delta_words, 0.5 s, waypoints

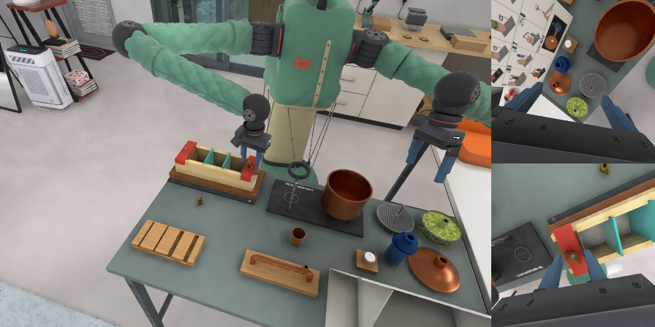R 54 633 684, 0 100 0, -90 0 44, 42. L 516 482 521, -4 94 -34, -3 33 94, 110. Base. Camera 1525, 4 69 73, 100 -6 0

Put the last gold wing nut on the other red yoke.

R left 73 down 1 near 40 ccw 7 L right 0 tipaway 0 B500500500
